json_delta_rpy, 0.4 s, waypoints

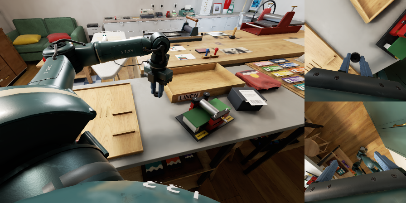R 319 -362 1094, -1 0 -100, -85 -53 2, 110. L 443 335 969, -2 1 -100, 3 -100 -1, 27. Base. Head 41 42. Camera 92 55 1322, 56 49 -67, 66 -75 0

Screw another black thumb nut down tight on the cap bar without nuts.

{"right": {"position": {"x": -0.1, "y": 0.0, "z": -0.2}}, "left": {"position": {"x": 52.0, "y": -103.3, "z": 10.4}, "rotation": {"roll": 0.0, "pitch": -0.5, "yaw": 37.8}, "grip": 0.09}}
